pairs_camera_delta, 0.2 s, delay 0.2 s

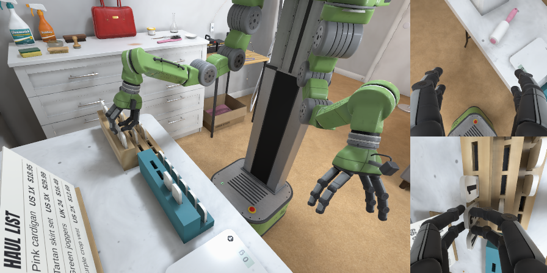R -307 -30 813, -32 85 41, 76 -2 65, 9, tips 18 -32 147, 18 -7 134, -18 -7 134, -18 -31 147. L 335 169 513, -13 98 15, -99 -13 -5, 126, tips 18 74 147, 18 -74 147, -18 -74 147, -18 74 147. Base. Camera 611, 6 -80 -60

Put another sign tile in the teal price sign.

R: position x=+0 y=+3 z=+2 rotation rx=+0.0 ry=-0.1 rz=+0.0 grip=-1 thumb thumb_x=+0 thumb_y=+2 thumb_z=+0 index index_x=+0 index_y=-1 index_z=+0 middle middle_x=+0 middle_y=+0 middle_z=+0 ring ring_x=+0 ring_y=+1 ring_z=+0 | base forward=+0 left=+0 turn_left=+0.0
